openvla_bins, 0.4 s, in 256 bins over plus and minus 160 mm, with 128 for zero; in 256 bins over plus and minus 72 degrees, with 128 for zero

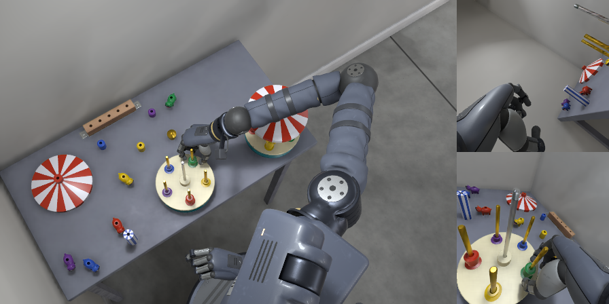R -102 20 1424, -13 60 79, -96 -26 5, 20, tips 15 23 124, 15 71 126, 6 43 72, -10 41 62, -21 39 56. L -88 290 1262, -81 34 48, 59 50 64, 25, tips 16 -19 107, 17 -75 107, 6 -43 74, -10 -40 66, -21 -39 59. Base. Camera 2216, 4 -35 -94

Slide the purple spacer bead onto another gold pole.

128 126 124 128 128 128 52 128 128 128 128 128 128 128 128 129 128 128 130 128 128 129 128 128 128 128 128 128 66 128 128 128 128 128 128 128 128 128 128 128 128 128 128 128 128 128 128
